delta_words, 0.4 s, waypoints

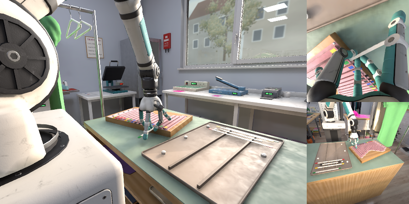R -11 257 652, 2 100 4, -85 0 52, 13, tips 0 -15 147, 105 -34 136, 8 12 147, -9 11 147, -109 -36 133. Base. Camera 299, 0 21 98, 100 2 0

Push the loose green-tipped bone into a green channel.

R open 5t500498500i504498497m502502500r498502500l498499498 B500500500
